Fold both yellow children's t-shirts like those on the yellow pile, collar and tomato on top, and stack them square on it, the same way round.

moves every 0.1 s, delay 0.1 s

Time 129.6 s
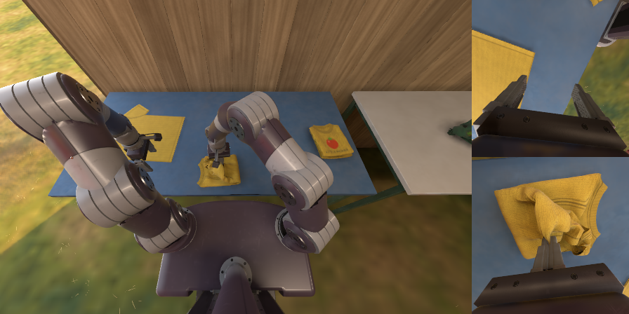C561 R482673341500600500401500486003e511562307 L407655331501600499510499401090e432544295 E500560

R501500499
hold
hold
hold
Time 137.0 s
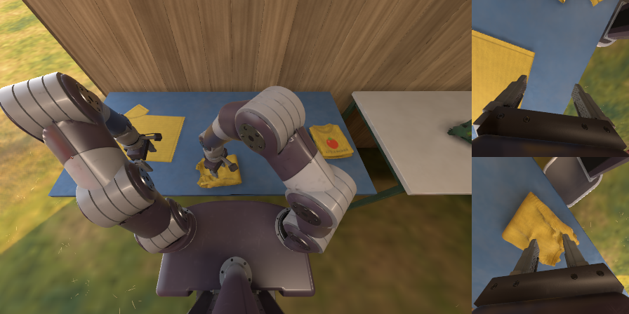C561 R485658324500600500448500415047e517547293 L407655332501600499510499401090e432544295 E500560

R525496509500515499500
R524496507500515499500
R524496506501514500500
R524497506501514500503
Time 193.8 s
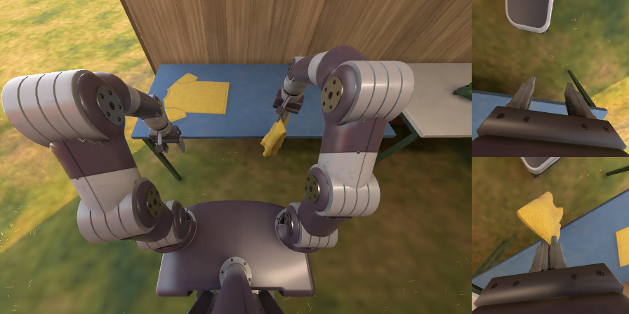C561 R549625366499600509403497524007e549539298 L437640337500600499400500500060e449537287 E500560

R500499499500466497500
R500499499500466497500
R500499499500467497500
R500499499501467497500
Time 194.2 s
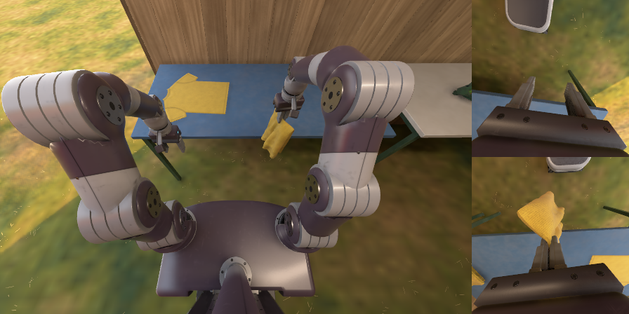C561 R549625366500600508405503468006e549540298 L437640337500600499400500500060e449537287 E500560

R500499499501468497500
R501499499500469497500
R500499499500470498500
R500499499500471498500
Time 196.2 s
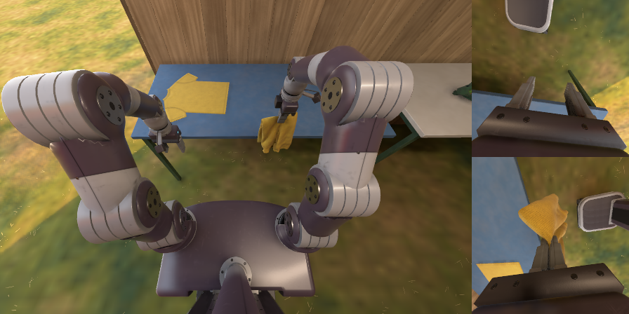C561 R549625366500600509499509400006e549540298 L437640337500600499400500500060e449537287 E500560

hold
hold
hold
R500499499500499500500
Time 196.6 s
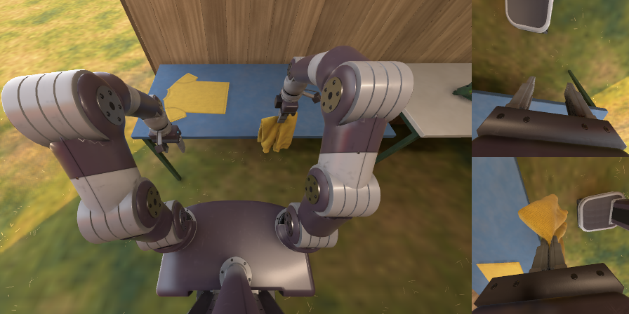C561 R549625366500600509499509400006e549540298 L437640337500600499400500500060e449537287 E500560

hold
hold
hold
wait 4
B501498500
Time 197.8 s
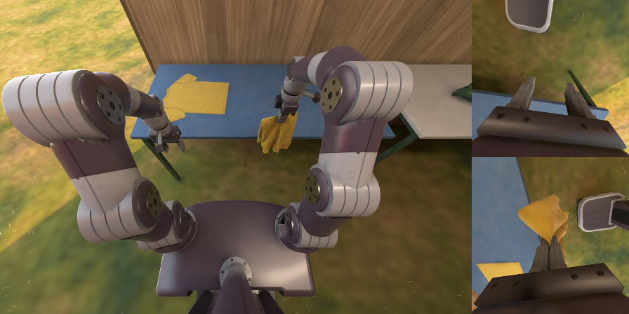C561 R549625366500600509500509400006e551540299 L437640337500600499400500500060e451537287 E500560

B511470503
R502499499 B513465503
B514461504
B516456504
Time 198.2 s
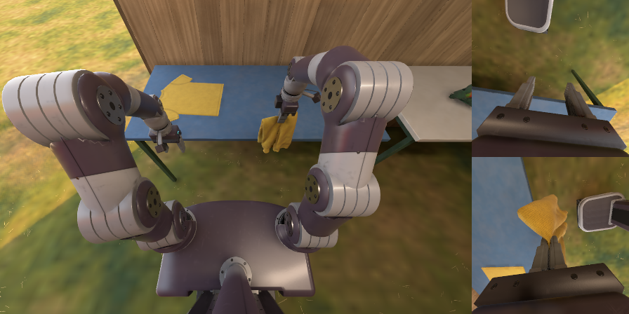C561 R550625366500600509500509400006e552540299 L437640337500600499400500500060e451537288 E500560

B517452505
B519448505
B520444505
B521440505
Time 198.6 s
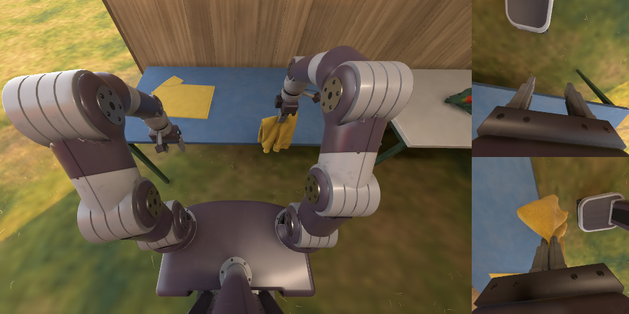C561 R549625366500600509500509400006e553540300 L437640337500600500400500500060e452537288 E500560

B522438506
B523436506
B524434506
B525432507
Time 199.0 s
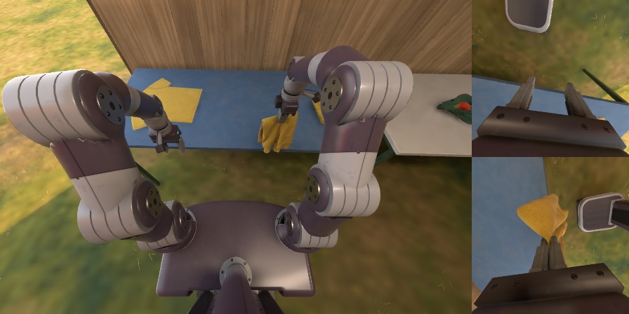C561 R549625366500600509500509400006e553540300 L437640337500600499400500500060e452537288 E500560

B525431507
B525431507
B525431506
B525431506
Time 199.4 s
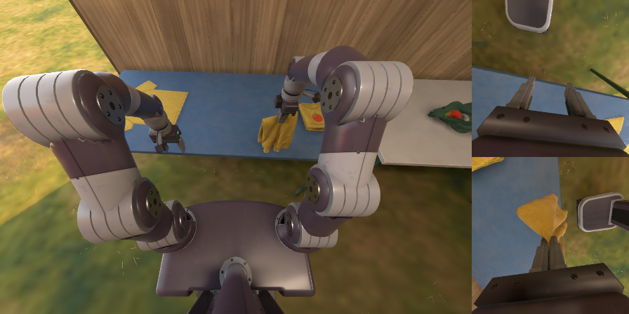C561 R549625366500600509500509400006e549540298 L437640337500600499400500500060e449537287 E500560

B525432506
B524434507
B523436506
B522438506
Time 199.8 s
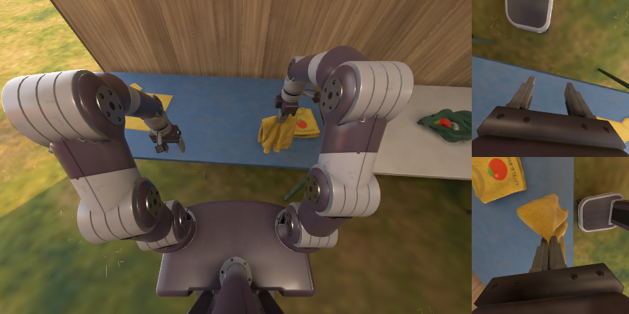C561 R549625366500600508500508400006e552540299 L437640337500600499400500500060e452537288 E500560

B521441506
B520444505
B519448505
B518452505
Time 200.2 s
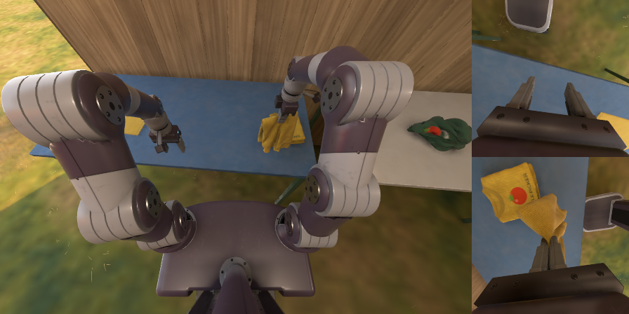C561 R549625366500600509500509400006e551540299 L437640337500600499400500500060e451537287 E500560

B516456504
B514460503
B512465503
B510471503
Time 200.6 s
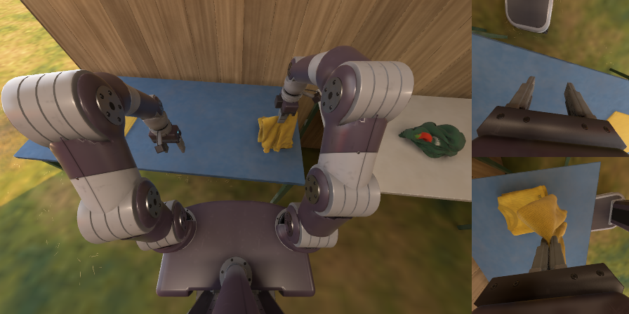C561 R549625366500600508500508400006e550540298 L437640336500600499400500500060e450537287 E500560

B509476503
B507482502
B505487501
B502493500
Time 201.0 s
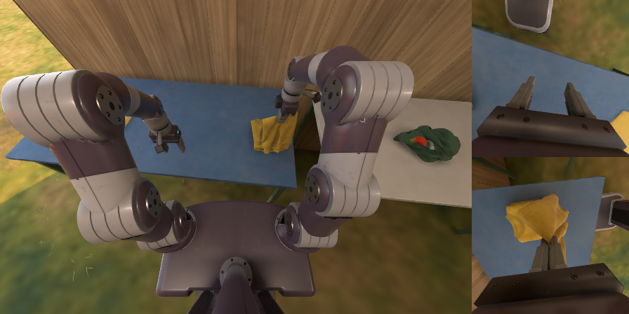C561 R549625366500600508500508400006e549540298 L437640336500600499400500500060e448537286 E500560

R498498498501500500500
hold
hold
hold
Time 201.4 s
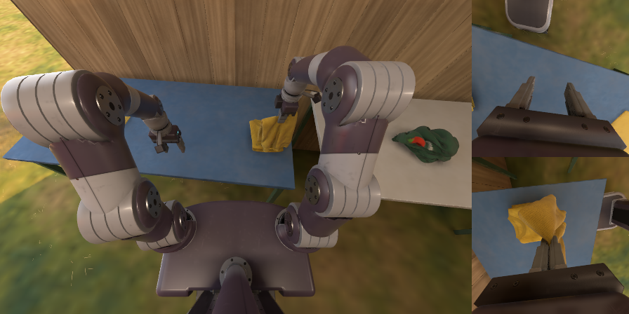C561 R549625366500600509500509400006e549540298 L437640337500600500400500500060e449537287 E500560

hold
hold
hold
hold
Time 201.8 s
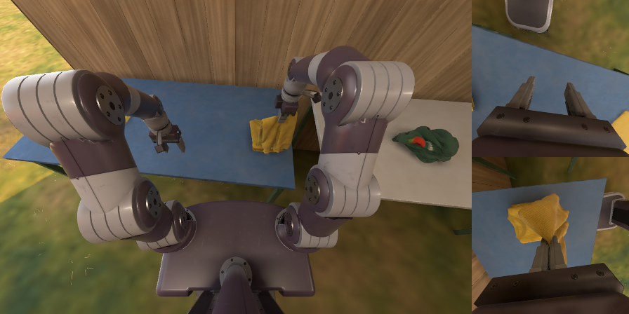C561 R549625366500600509500509400006e549540298 L437640337500600499400500500060e449537287 E500560

hold
hold
hold
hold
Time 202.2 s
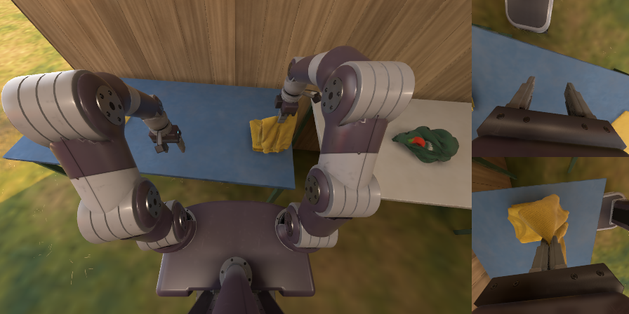C561 R549625366500600509500509400006e549540298 L437640337500600499400500500060e449537287 E500560

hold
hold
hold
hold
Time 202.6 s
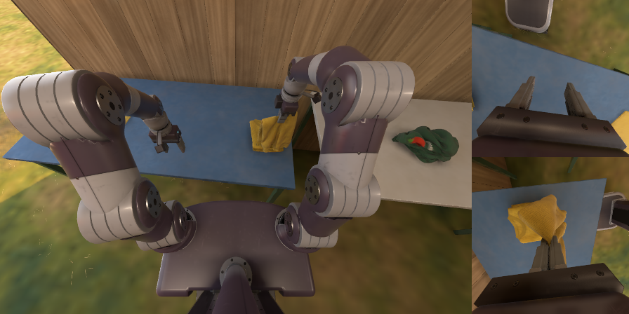C561 R549625366500600509500509400006e549540298 L437640337500600499400500500060e449537287 E500560

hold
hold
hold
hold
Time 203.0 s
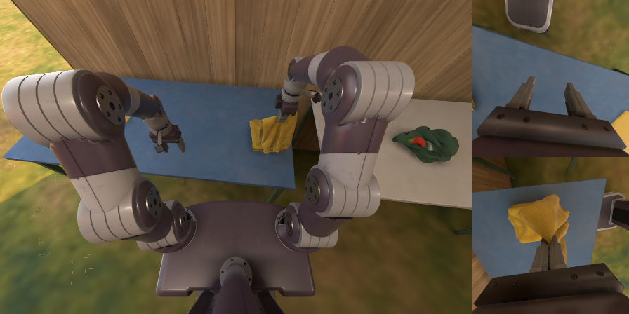C561 R549625366500600509500509400006e549540298 L437640337500600499400500500060e449537287 E500560

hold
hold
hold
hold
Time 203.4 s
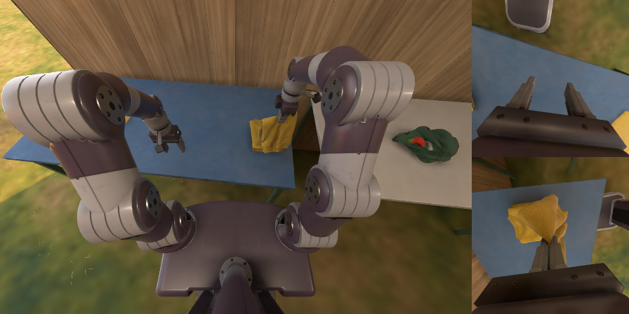C561 R549625366500600509500509400006e549540298 L437640337500600499400500500060e449537287 E500560

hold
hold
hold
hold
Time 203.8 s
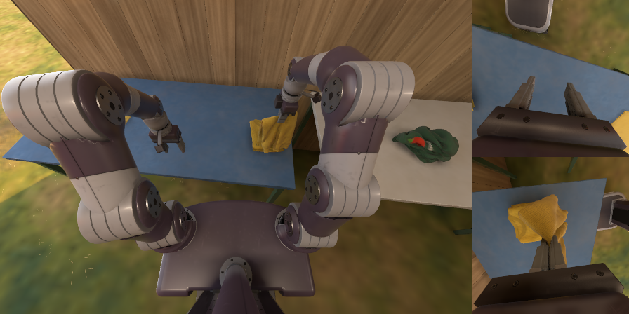C561 R549625366500600509500509400006e549540298 L437640337500600499400500500060e449537287 E500560

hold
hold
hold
R496498507503499500500
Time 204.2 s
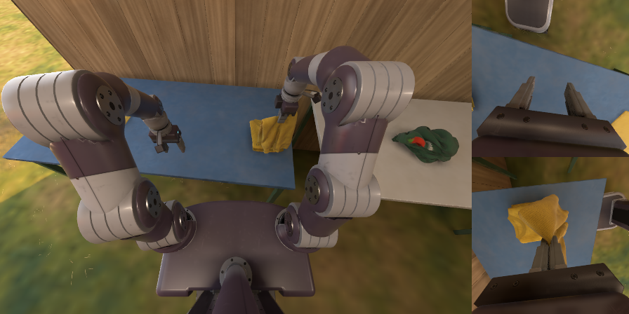C561 R549625366500600509500509400006e549540298 L437640337500600499400500500060e449537287 E500560

R492497515505498500500
R493497517506498500500
R497497516507499500500
R500497516507500500500
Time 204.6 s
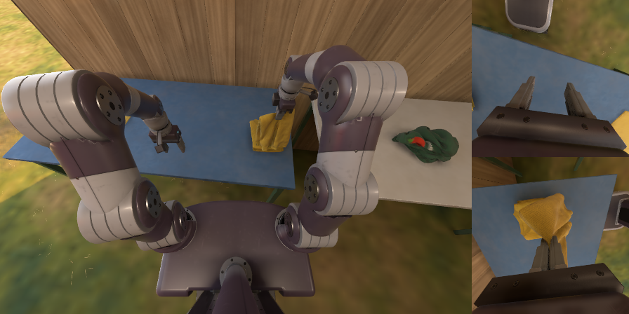C561 R547624373500598517502517402006e548541299 L437640337500600499400500500060e449537287 E500560

R501497515507500500500
R500497515507500500500
R500498515507500500500
R500498516507500500500
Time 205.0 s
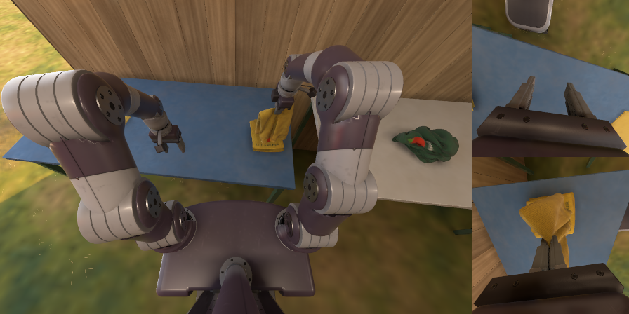C561 R547624380500597526502526403006e548541301 L437640337500600499400500500060e449537287 E500560

R500497516508500500500
R500497515508500500500
R500497515507500500500
R500497515507500500500
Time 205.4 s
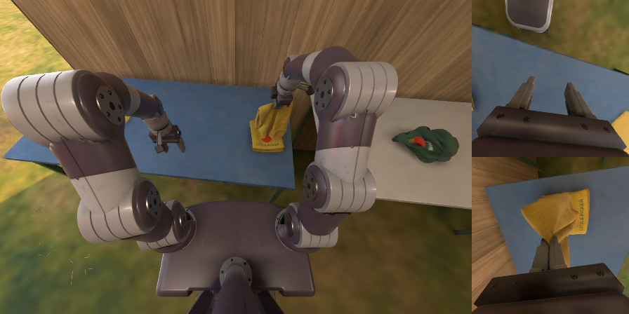C561 R547623387500593536502536407006e548543303 L437640337500600499400500500060e449537287 E500560

R500497515507500501500
R500498514507500501500
R500499513506500500500
R500500513506500500500
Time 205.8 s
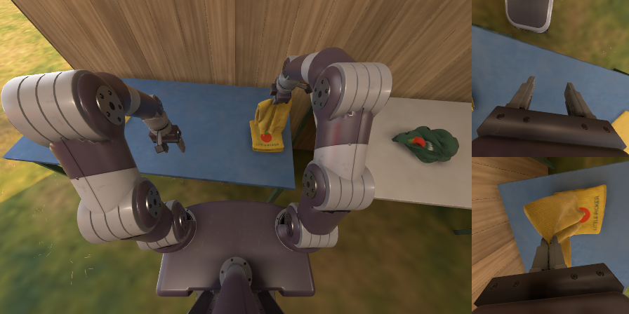C561 R546623394499590544502544410006e548544305 L437640337500600499400500500060e449537287 E500560

R500500513507500500500
R500500512507500500500
R500501512506500500500
R500501512506500500500
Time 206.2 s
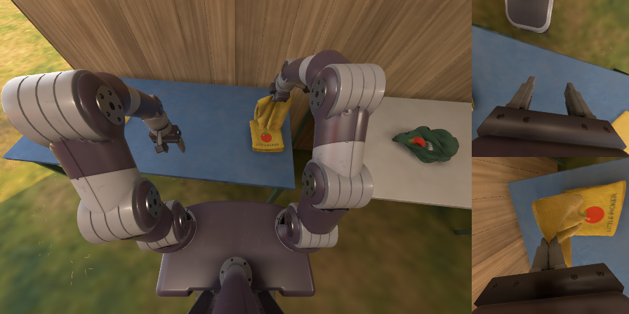C561 R546623400499585552502552415006e548546307 L437640337500600499400500500060e449537287 E500560

R500500512506500500500
R500500512506500500500
R500500513506500500500
R500500513507500500500
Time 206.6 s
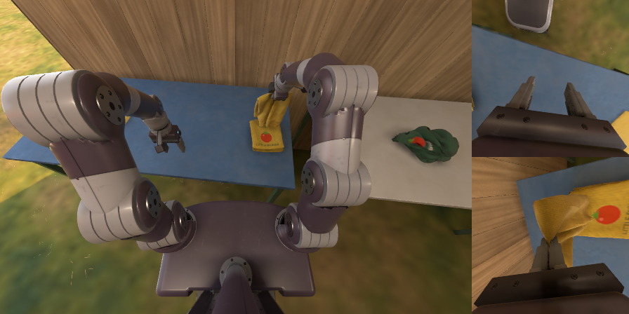C561 R546624405499581559502559419006e548548309 L437640337500600499400500500060e449537286 E500560

R500500512507500500500
R500500512506500500500
R500500512506500500500
R500500513506500500500
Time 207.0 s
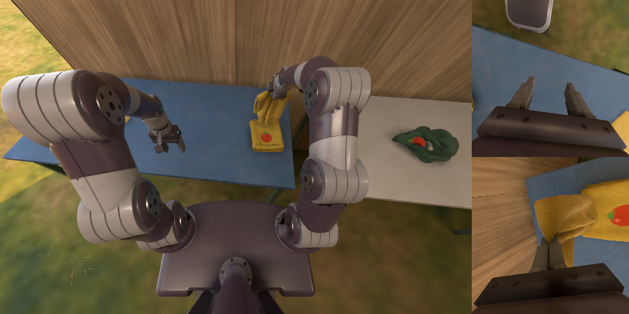C561 R546624411499575566502566425006e548550312 L437640337500600499400500500060e449537286 E500560

R500500512506500500500
R500500506504500500500
hold
hold
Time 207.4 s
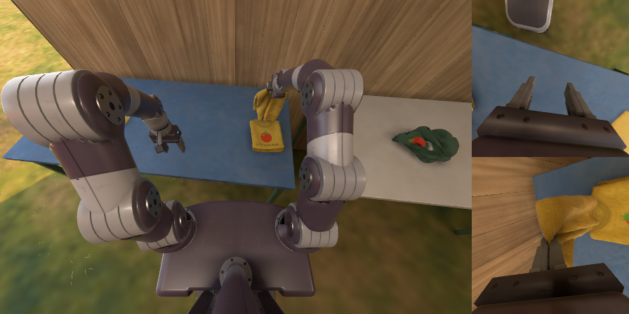C561 R546625416499571571502571429006e548552313 L437640336500600499400500500060e449537286 E500560

R500498499
hold
hold
hold
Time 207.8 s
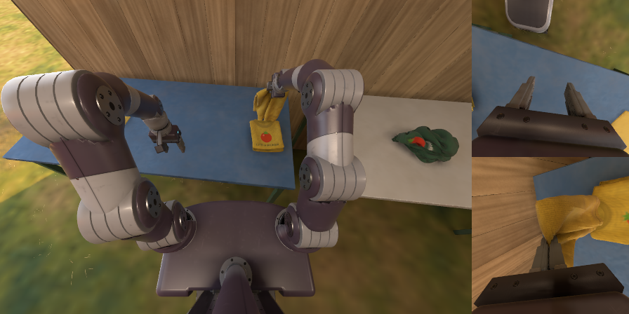C561 R546625416499571571502571429006e548552313 L437640336500600499400500500060e449537286 E500560

hold
hold
hold
hold
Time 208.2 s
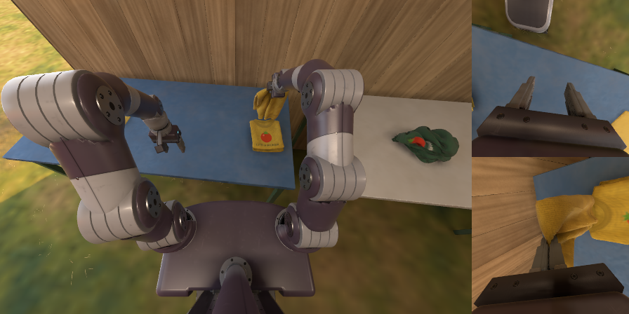C561 R546625416499571571502571429006e548552313 L437640336500600499400500500060e449537286 E500560

hold
hold
hold
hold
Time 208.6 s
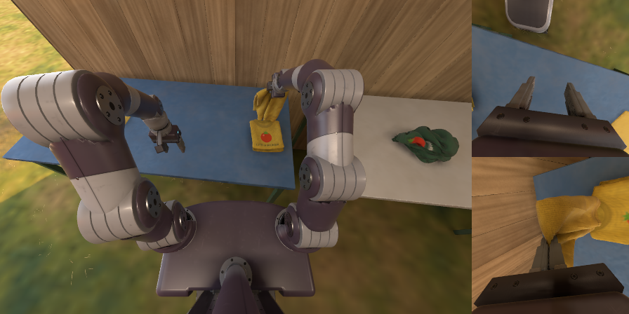C561 R546625416499571571502571429006e548552313 L437640336500600499400500500060e449537286 E500560

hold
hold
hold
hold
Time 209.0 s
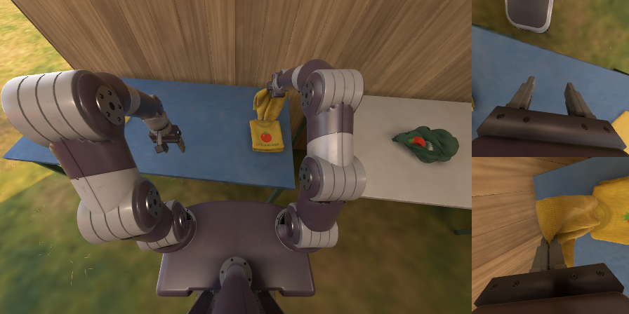C561 R546625416499571571502571429006e548552313 L437640336500600499400500500060e449537286 E500560

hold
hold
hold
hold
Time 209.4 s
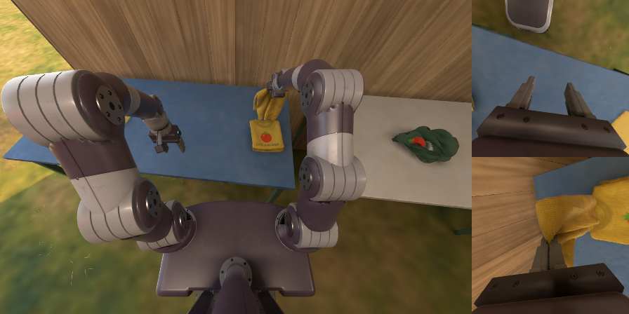C561 R546625416499571571502571429006e548552313 L437640336500600499400500500060e449537286 E500560

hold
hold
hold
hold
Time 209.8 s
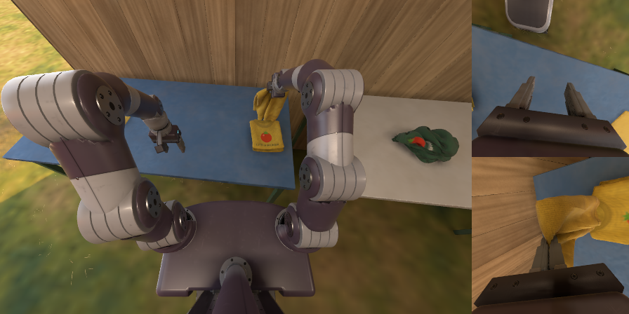C561 R546625416499571571502571429006e548552313 L437640336500600499400500500060e449537286 E500560

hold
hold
R501501505
R501503512
